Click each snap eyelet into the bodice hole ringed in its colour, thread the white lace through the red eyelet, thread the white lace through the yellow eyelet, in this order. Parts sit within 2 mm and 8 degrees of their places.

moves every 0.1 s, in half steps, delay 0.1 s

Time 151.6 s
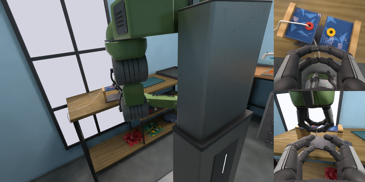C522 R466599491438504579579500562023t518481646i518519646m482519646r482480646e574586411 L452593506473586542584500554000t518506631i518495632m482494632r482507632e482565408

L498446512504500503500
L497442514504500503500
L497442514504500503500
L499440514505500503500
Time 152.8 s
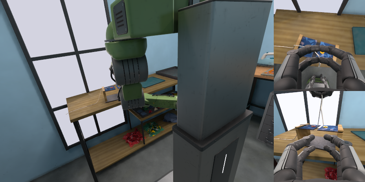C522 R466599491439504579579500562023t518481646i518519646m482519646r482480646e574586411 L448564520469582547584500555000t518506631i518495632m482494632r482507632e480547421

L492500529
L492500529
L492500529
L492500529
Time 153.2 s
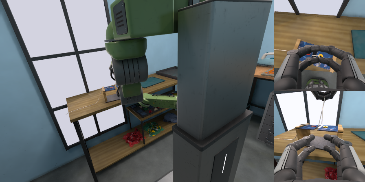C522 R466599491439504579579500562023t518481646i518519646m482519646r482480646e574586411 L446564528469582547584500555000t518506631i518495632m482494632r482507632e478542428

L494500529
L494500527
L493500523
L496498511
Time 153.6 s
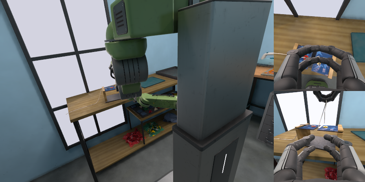C522 R466599491439504579579500562023t518481646i518519646m482519646r482480646e574586411 L445564533469582547584500555000t518506631i518495632m482494632r482507632e478539431

L500498502
hold
hold
hold
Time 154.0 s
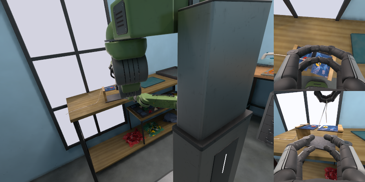C522 R466599491438503579579500562023t518481646i518519646m482519646r482480646e574586411 L444564535469582548584500555000t518506631i518495632m482494632r482507632e477538433

hold
hold
hold
hold
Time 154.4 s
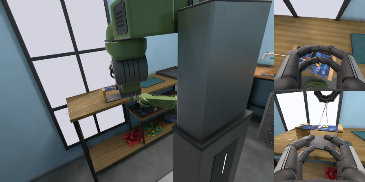C522 R466599491438504579579500562023t518481646i518519646m482519646r482480646e574586411 L444564535469582548584500555000t518506631i518495632m482494632r482507632e477538433

hold
hold
hold
hold
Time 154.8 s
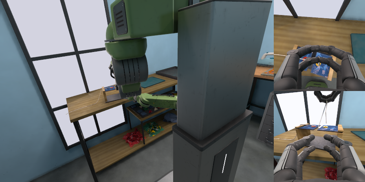C522 R466599491438504579579500562023t518481646i518519646m482519646r482480646e574586411 L444564535469582548584500555000t518506631i518495632m482494632r482507632e477538432

hold
hold
hold
hold
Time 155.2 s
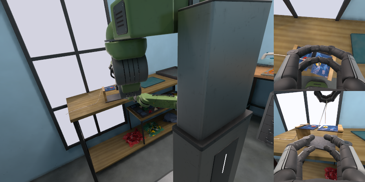C522 R466599491438504579579500562023t518481646i518519646m482519646r482480646e574586411 L444564535469582548584500555000t518506631i518495632m482494632r482507632e477538432

hold
hold
hold
hold
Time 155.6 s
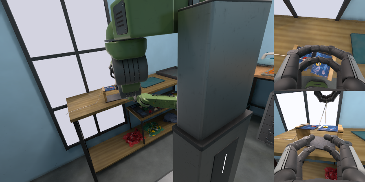C522 R466599491438504579579500562023t518481646i518519646m482519646r482480646e574586411 L444564535469582548584500555000t518506631i518495632m482494632r482507632e477538432

hold
hold
hold
hold
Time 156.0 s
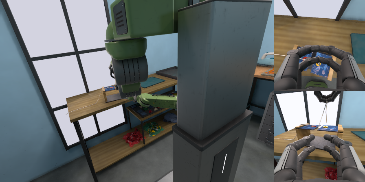C522 R466599491438504579579500562023t518481646i518519646m482519646r482480646e574586411 L444564535469582548584500555000t518506631i518495632m482494632r482507632e477538432

hold
hold
hold
hold
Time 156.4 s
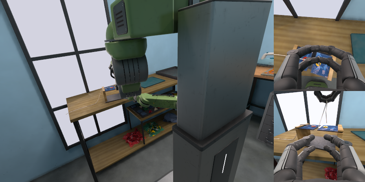C522 R466599491438504579579500562023t518481646i518519646m482519646r482480646e574586411 L444564535469582548584500555000t518506631i518495632m482494632r482507632e477538432

hold
hold
hold
hold
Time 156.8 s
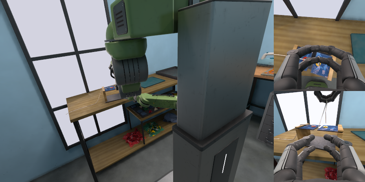C522 R466599491438504579579500562023t518481646i518519646m482519646r482480646e574586411 L444564535469582548584500555000t518506631i518495632m482494632r482507632e477538432

hold
hold
hold
hold
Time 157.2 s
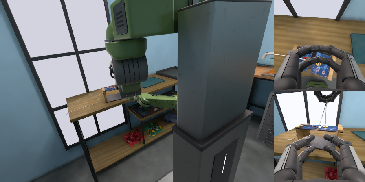C522 R466599491438504579579500562023t518481646i518519646m482519646r482480646e574586411 L444564535469582548584500555000t518506631i518495632m482494632r482507632e477538432

hold
hold
hold
hold
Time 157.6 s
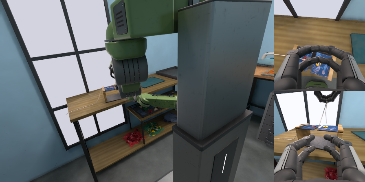C522 R466599491438504579579500562023t518481646i518519646m482519646r482480646e574586411 L444564535469582548584500555000t518506631i518495632m482494632r482507632e477538432

hold
hold
hold
hold
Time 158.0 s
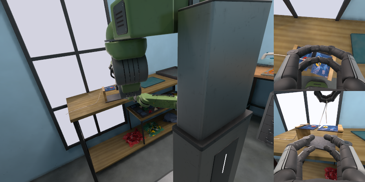C522 R466599491438504579579500562023t518481646i518519646m482519646r482480646e574586411 L444564535469582548584500555000t518506631i518495632m482494632r482507632e477538432

hold
hold
hold
hold
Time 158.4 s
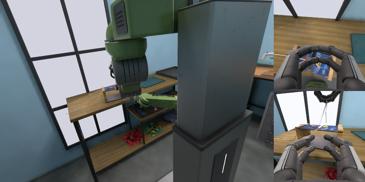C522 R466599491438504579579500562023t518481646i518519646m482519646r482480646e574586411 L444564535469582548584500555000t518506631i518495632m482494632r482507632e477538432

hold
hold
L501500496
L501502494
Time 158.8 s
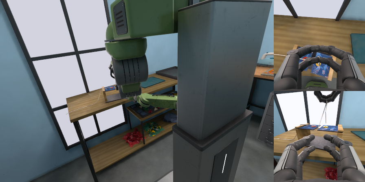C522 R466599491438504579579500562023t518481646i518519646m482519646r482480646e574586411 L444565535469582548584500555000t518506631i518495632m482494632r482507632e477538432

L504502493
L504504493
L501504494
L501502494
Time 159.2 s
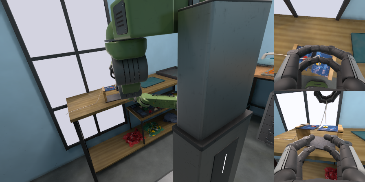C522 R466599491438504579579500562023t518481646i518519646m482519646r482480646e574586411 L445566534469582548584500554000t518506631i518495632m482494632r482507632e478539432

L501502494
L503502495
L503502495
L501502494
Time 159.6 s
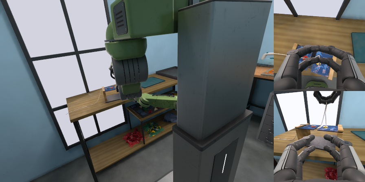C522 R466599491438504579579500562023t518481646i518519646m482519646r482480646e574586411 L445566533469582548584500554000t518506631i518495632m482494632r482507632e478540431

hold
L501500496
hold
hold
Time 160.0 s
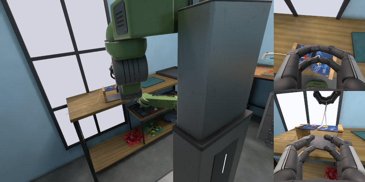C522 R466599491438504579579500562023t518481646i518519646m482519646r482480646e574586411 L445567533469582548584500555000t518506631i518495632m482494632r482507632e478541431

hold
hold
hold
hold
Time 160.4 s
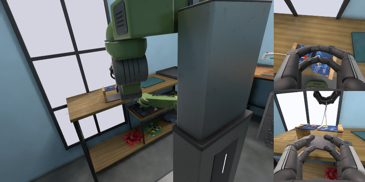C522 R466599491438504579579500562023t518481646i518519646m482519646r482480646e574586411 L445567533469582548584500555000t518506631i518495632m482494632r482507632e478541431

hold
hold
hold
hold
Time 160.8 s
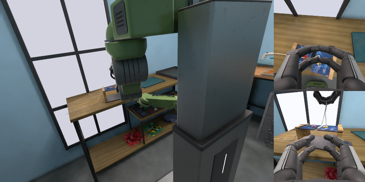C522 R466599491438504579579500562023t518481646i518519646m482519646r482480646e574586411 L445567533469582548584500555000t518506631i518495632m482494632r482507632e478541431

hold
hold
hold
hold
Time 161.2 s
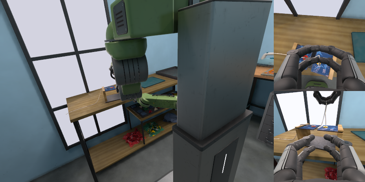C522 R466599491438504579579500562023t518481646i518519646m482519646r482480646e574586411 L445567533469582548584500555000t518506631i518495632m482494632r482507632e478541431

hold
hold
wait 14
L501498496
L501498494
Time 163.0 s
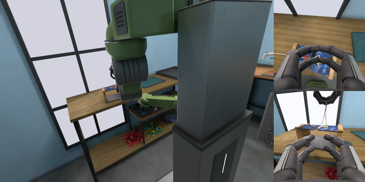C522 R466599491438504579579500562023t518481646i518519646m482519646r482480646e574586411 L445567532469582548584500555000t518506631i518495632m482494632r482507632e478541431

L500498492
hold
L499496494
L502498492
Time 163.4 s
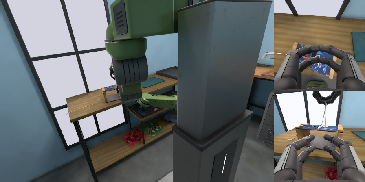C522 R466599491438504579579500562023t518481646i518519646m482519646r482480646e574586411 L445567532469582548584500554000t518506631i518495632m482494632r482507632e478541430

L502498492
L500498492
hold
L499498494
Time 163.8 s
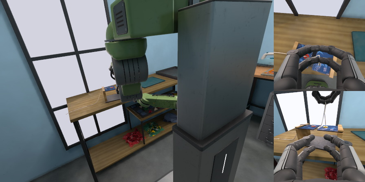C522 R466599491438504579579500562023t518481646i518519646m482519646r482480646e574586411 L445566530469582548584500554000t518506631i518495632m482494632r482507632e478542429

hold
hold
hold
hold
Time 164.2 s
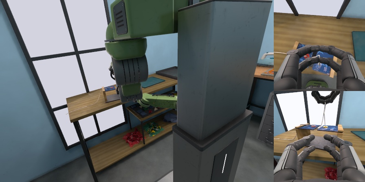C522 R466599491438504579579500562023t518481646i518519646m482519646r482480646e574586411 L445566530469582548584500555000t518506631i518495632m482494632r482507632e478542429

hold
hold
hold
hold
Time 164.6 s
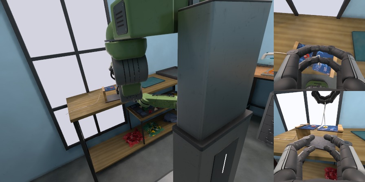C522 R466599491438504579579500562023t518481646i518519646m482519646r482480646e574586411 L445566530469582548584500555000t518506631i518495632m482494632r482507632e478542429

hold
hold
hold
hold
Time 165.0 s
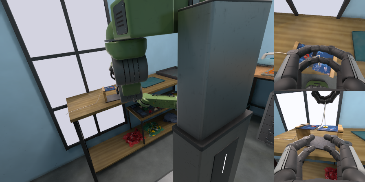C522 R466599491438504579579500562023t518481646i518519646m482519646r482480646e574586411 L445566530469582548584500555000t518506631i518495632m482494632r482507632e478542429

hold
hold
hold
hold
hold
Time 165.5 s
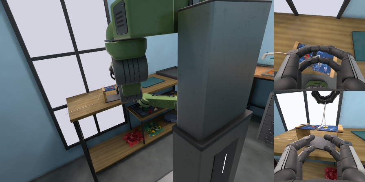C522 R466599491438504579579500562023t518481646i518519646m482519646r482480646e574586411 L445566530469582548584500555000t518506631i518495632m482494632r482507632e478542429

hold
hold
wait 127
L503502496
L502508498
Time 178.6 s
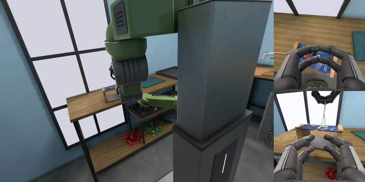C522 R466599491438504579579500562023t518481646i518519646m482519646r482480646e574586411 L445567530469582548584500555000t518506631i518495632m482494632r482507632e478542429

L502512498
L502516500
L500520502
L499522504
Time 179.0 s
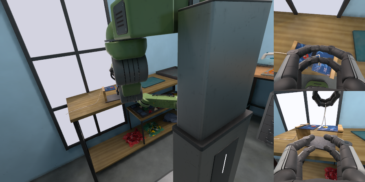C522 R466599491438504579579500562023t518481646i518519646m482519646r482480646e574586411 L445570530469582548584500555000t518506631i518495632m482494632r482507632e478544429

L499522504
L501522504
L501522504
L499522504
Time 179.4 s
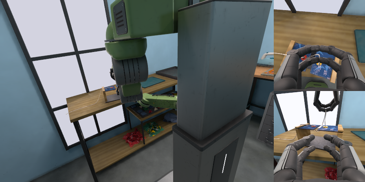C522 R466599491438504579579500562023t518481646i518519646m482519646r482480646e574586411 L445575532469582548584500555000t518506631i518495632m482494632r482507632e478546429

L499522506
L499522504
L502522502
L500524500
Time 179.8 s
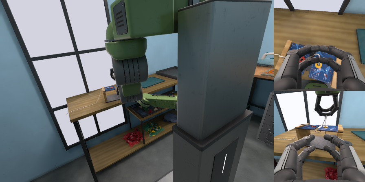C522 R466599491438504579579500562023t518481646i518519646m482519646r482480646e574586411 L445581533469582548584500555000t518506631i518495632m482494632r482507632e478548430

L501524496
L502526492
L503528486
L501528484
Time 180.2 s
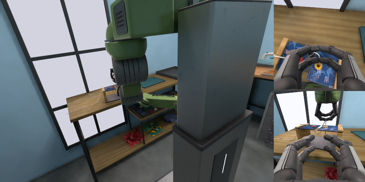C522 R466599491438504579579500562023t518481646i518519646m482519646r482480646e574586411 L445587532469582548584500555000t518506631i518495632m482494632r482507632e478552428

L501526484
L501522486
L502512492
L501504496
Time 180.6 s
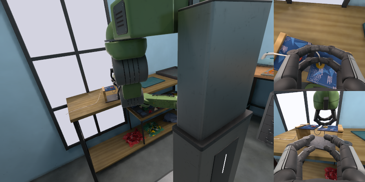C522 R466599491438504579579500562023t518481646i518519646m482519646r482480646e574586411 L445592530469582548584500555000t518506631i518495632m482494632r482507632e479556425

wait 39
Lt500493495i500512492m500513492r500487492
Lt500501497i500502495m500503495r500497495
Lt500511499i500489498m500490498r500510498
Lt500516500i500482499m500484499r500516499
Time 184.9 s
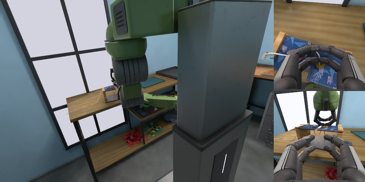C522 R466599491438504579579500562023t518481646i518519646m482519646r482480646e574586411 L446592530469582548584500555000t518508630i518495630m482493631r482508631e479556425

Lt500514501m500483500r500516500
Li500490501m500490500r500509500
Lm500496500r500503500
hold
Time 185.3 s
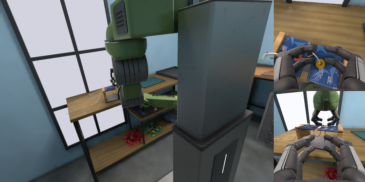C522 R466599491438504579579500562023t518481646i518519646m482519646r482480646e574586411 L445592530469582548584500555029t518523631i518478630m482477630r482523630e479556425

hold
hold
hold
hold
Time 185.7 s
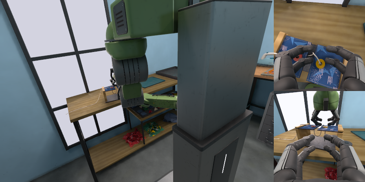C522 R466599491438504579579500562023t518481646i518519646m482519646r482480646e574586411 L445592530469582548584500555030t518523631i518477631m482477630r482523630e479556425

hold
hold
hold
L500484498t500502500i500498500m500498500r500502500
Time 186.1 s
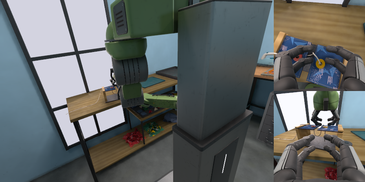C522 R466599491438504579579500562023t518481646i518519646m482519646r482480646e574586411 L445592530469582548584500555030t518523631i518477631m482477630r482523630e479556425

L498466498t500507501i500492500m500493500r500507500
L494452491t500511504i500487506m500488506r500513506
L486444479t500512508i500487508m500488508r500513508
L468446459
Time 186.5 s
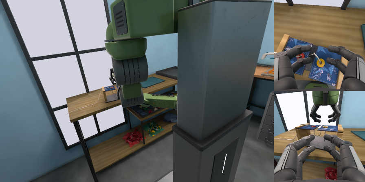C522 R466599491438504579579500562023t518481646i518519646m482519646r482480646e574586411 L445585529469582548584500554048t518532633i518468634m482468634r482532634e478552425

L449450440t500503503
L437454430m500499501
L436456427
L441460432
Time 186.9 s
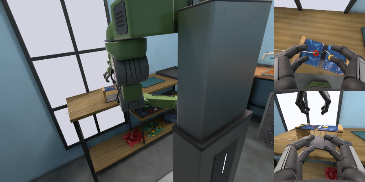C522 R466599491438503579579500562023t518481646i518519646m482519646r482480646e574586411 L435575518469582548584500554059t518537638i518462639m482462638r482538638e474553419

L449464440t500501500
L462474455
L476482470
L489492485
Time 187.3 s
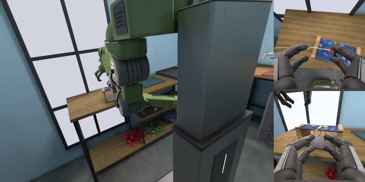C522 R466599491438503579579500562023t518481646i518519646m482519646r482480646e574586411 L423568505469582548584500554060t518538638i518462639m482462639r482538638e469552412

hold
hold
hold
hold
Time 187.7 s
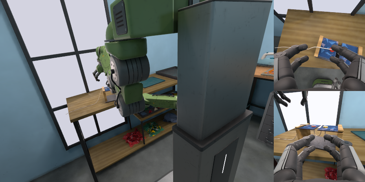C522 R466599491438504579579500562023t518481646i518519646m482519646r482480646e574586411 L422567504469582548584500554060t518538638i518462639m482462639r482538638e469552411

hold
hold
hold
hold
